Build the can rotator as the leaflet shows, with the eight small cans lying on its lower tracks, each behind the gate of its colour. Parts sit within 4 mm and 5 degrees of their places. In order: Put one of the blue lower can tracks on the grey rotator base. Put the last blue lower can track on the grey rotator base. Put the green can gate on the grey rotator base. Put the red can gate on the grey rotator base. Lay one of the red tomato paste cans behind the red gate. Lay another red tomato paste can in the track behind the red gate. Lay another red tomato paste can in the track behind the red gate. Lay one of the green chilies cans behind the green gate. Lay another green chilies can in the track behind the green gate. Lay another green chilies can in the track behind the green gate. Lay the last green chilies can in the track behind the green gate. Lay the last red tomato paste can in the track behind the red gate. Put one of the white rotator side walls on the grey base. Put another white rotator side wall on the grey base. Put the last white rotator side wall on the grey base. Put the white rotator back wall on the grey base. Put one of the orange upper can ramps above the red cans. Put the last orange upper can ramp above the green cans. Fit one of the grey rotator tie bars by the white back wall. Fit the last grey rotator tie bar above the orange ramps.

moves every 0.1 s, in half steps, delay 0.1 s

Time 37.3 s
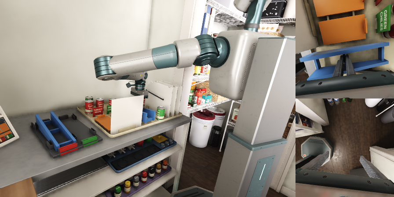C517 R710584555500600500592500538128e768468516 L493608513500600500434500575009e456525438

L482366483502456498500e488440472
L472366472502438498500e488430458
L457376458503422496500
L443392446501414496500
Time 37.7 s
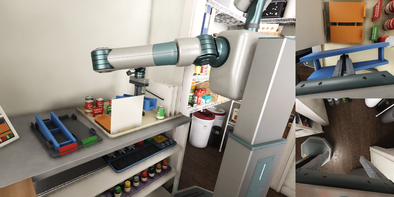C517 R710584555500600500592500538128e768468516 L491587511500600501420500559009e454516434

L428420437501408496500
L417448432501406496500
L413474431500406498500
L410492433500406498500
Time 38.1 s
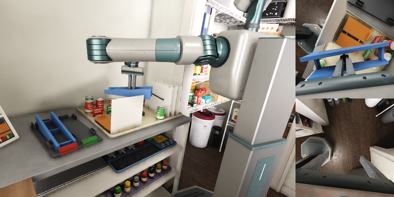C517 R710584555500600500592500538128e768468516 L480572501502600502401502511009e454505419

L412502437500406498500
L411508443499406496500
L410514447499406496500
L410518451499406496500
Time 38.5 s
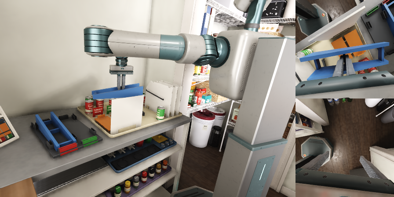C517 R710584555500600500592500538128e768468516 L465572491503600503410504457009e457498404

L410522453499406496500
L412526453499408496500
L412530453499408496500
L412534451499408496500
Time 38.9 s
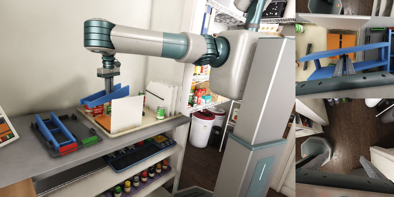C517 R710584555500600500592500538128e768468516 L447577482505600504452506412009e460494397

L412540449499406496500
L413544445497406495500
L414550439497406494500
L412556433497408494500
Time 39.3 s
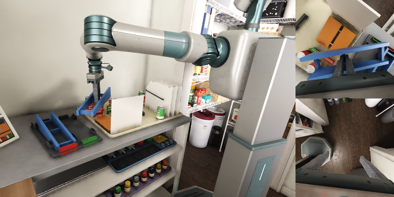C517 R710584555500600500592500538128e768468516 L432584474506600506506505400009e460493395

L411562427497410494500
L412566425497416495500
L421564430497428495500
L436556439496444497500
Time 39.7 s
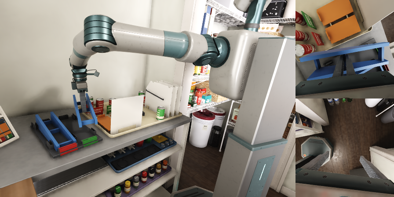C517 R710584555500600500592500538128e768468516 L417595462507599507555502416009e460494396

L457544458498464500500
L477532475498480500500
L491518489
hold
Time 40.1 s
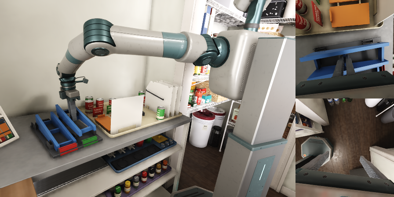C517 R709584555500600500592500538128e768468516 L410603456507599508571500430009e459496397

hold
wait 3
L504494501
hold
L504494501
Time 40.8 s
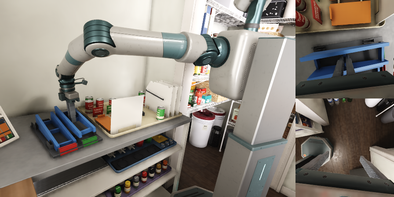C517 R709584555500600500592500538128e768468516 L410604455507599507572500430009e459497398

hold
hold
L504496503
L505498505
L505502505500498500500
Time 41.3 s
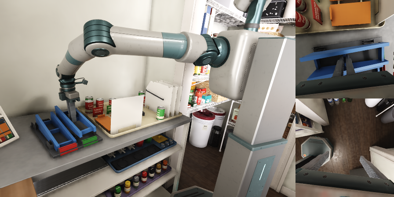C517 R710584555500600500592500538128e768468516 L410604455507599507572500430009e459497398

L504508503
L502512500
L502512498
L501508496
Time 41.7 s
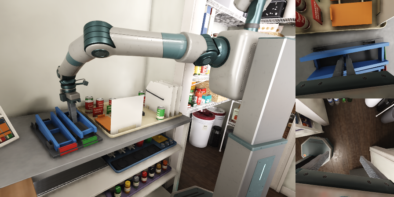C517 R710584555500600500592500538128e768468516 L410606456507599507572500431009e459498399

L499504494
L499506496500500502500
L500510498495500505500
L502516498491500509500
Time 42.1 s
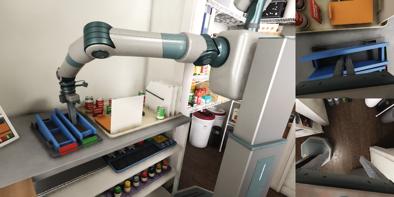C517 R710584555500600500592500538128e768468516 L410607455507600507572500431009e459498399

L504520499488500510500
L504520501490500511500
L504518499
L504510499497500504500
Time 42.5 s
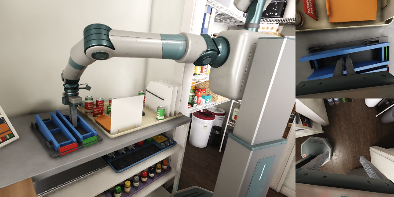C517 R710584555500600500592500538128e768468516 L410611456501600501572500431009e458500400

L504504499
hold
hold
L502500498500500500513
hold
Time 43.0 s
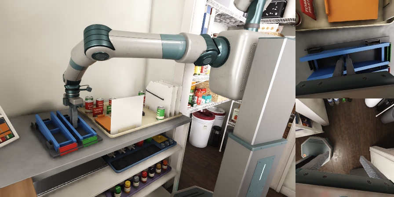C517 R710584555500600500592500538128e768468516 L410612455500600500572500431009e458500401

hold
hold
L500490498
L500478498
L502460500
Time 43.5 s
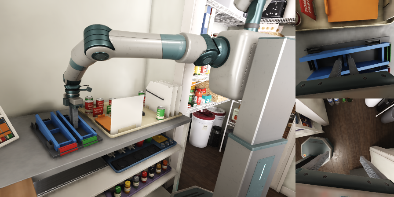C517 R710584555500600500592500538128e768468516 L411612455500600500572500431022e458500401

L502442500
L504426503
L505414507
L511412520e507482479
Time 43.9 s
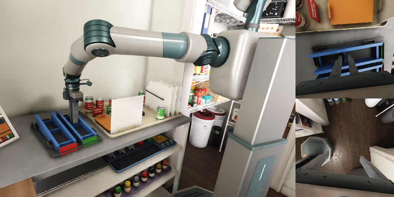C517 R710584555500600500592500538128e768468516 L411601456500600500572500431022e460495397

L525420540
L537438566500502500500
L550456590
L560476607498504500500
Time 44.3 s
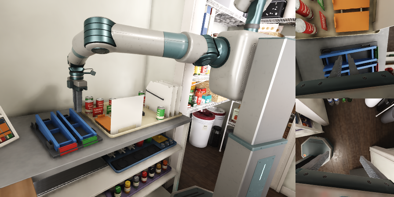C517 R710584555500600500592500538128e768468516 L415590463500600501572500430022e460494396

L562488618500504500500
L564500620500506500500
L562508620e477542580
L562512620500506500500e480542588
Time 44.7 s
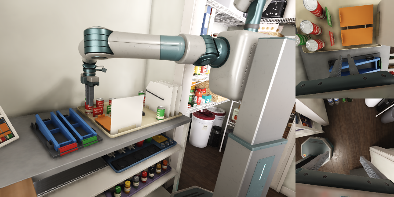C517 R710584555500600500592500538128e768468516 L425588483500600500570500429022e457501405

L562516618e483544593
L567520616500506500500
L569522615
L565522610500504500500
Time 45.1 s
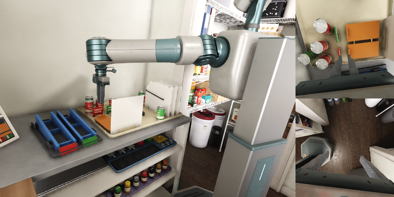C517 R710584555500600500592500538128e768468516 L435592503500600500568500427022e454508419

L561522599
L549522582502502500500
L536520558502502500500
L522514533
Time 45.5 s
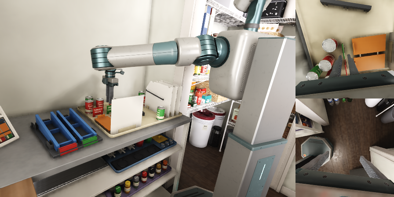C517 R710584555500600500592500538128e768468516 L446596521500600500567500426022e454517437

hold
hold
hold
hold
hold
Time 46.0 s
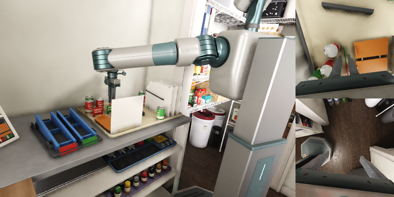C517 R710584555500600500592500538128e768468516 L447597523500600500566500425022e454518438

hold
L500500498
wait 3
L502510498
L505520497500502500500
L505534497
